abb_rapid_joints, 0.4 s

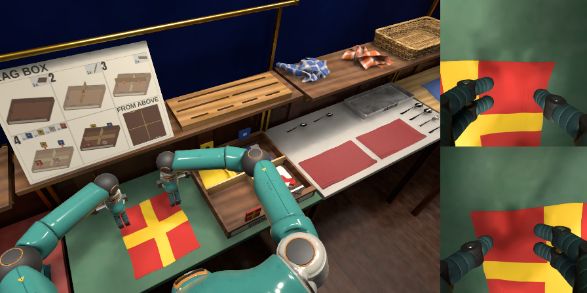R joints 95 40 -81 78 83 -76 -121, 576 -91 850, 12 0 -99, -99 1 -12, 44, tips 0 -31 146, 12 30 147, -12 30 146. L joints 94 43 -79 79 81 -76 -123, 579 108 851, 13 0 -99, 99 -1 13, 44, tips 0 31 145, 12 -30 147, -12 -30 147. Torso joints 452. Base. Camera -77 63 1795, 61 -35 -71, -48 -88 2
T_ROB_R: MoveAbsJ [95.3,40.5,-80.6,77.7,83.1,-75.5,-120.5], vmax, fine, tool0;
T_ROB_R: g_MoveTo 44.2;
T_ROB_R: Set_thumb [0.0,-31.3,145.6];
T_ROB_R: Set_index [11.5,30.2,146.8];
T_ROB_R: Set_middle [-11.5,29.8,146.4];
T_ROB_L: MoveAbsJ [93.6,42.7,-78.6,79.2,81.3,-76.1,-123.0], vmax, fine, tool0;
T_ROB_L: g_MoveTo 43.7;
T_ROB_L: Set_thumb [0.0,30.9,145.3];
T_ROB_L: Set_index [11.5,-29.8,147.0];
T_ROB_L: Set_middle [-11.5,-29.8,146.7];
Set_torso [452.3];
Set_base [0.0,0.0,0.0];

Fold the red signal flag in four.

T_ROB_R: MoveAbsJ [95.3,43.2,-80.9,84.9,86.8,-77.9,-116.8], vmax, fine, tool0;
T_ROB_R: g_MoveTo 44.3;
T_ROB_R: Set_index [11.5,30.5,146.8];
T_ROB_R: Set_middle [-11.5,30.6,146.8];
T_ROB_L: MoveAbsJ [93.3,45.7,-78.7,86.2,85.0,-78.6,-119.7], vmax, fine, tool0;
T_ROB_L: g_MoveTo 43.5;
T_ROB_L: Set_thumb [0.0,30.8,145.3];
T_ROB_L: Set_index [11.5,-30.4,146.3];
T_ROB_L: Set_middle [-11.5,-29.6,146.7];
Set_base [0.0,-0.1,0.0];
